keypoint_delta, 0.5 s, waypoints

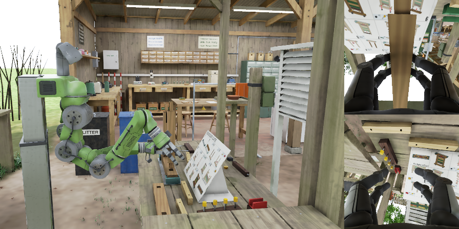R 31 432 1225, 66 74 -10, -11 22 97, 56, tips 19 -35 146, 18 36 146, -18 36 146, -18 -36 146. L -6 470 1542, 99 0 14, -14 0 99, 32, tips 19 23 145, 18 -25 146, -18 -25 145, -18 23 145. Base. Camera 1364, 0 18 98, 100 -1 0

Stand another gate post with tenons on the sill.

R500500500500499496499501504t500500500i500501500m500500500r500500500 L500512500503500484498500513t500456472i500560451m500560452r500443453 B500500500
